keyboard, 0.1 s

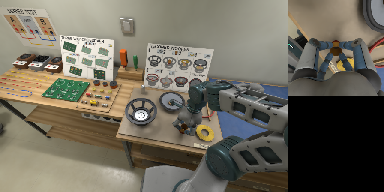R 213 595 316, 0 100 0, 98 0 19, 34, tips 0 -26 157, 26 0 156, 0 27 157, -27 0 157. Base. Camera 654, 0 75 67, 100 0 0

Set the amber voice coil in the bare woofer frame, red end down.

> a3 r14 w1 x15
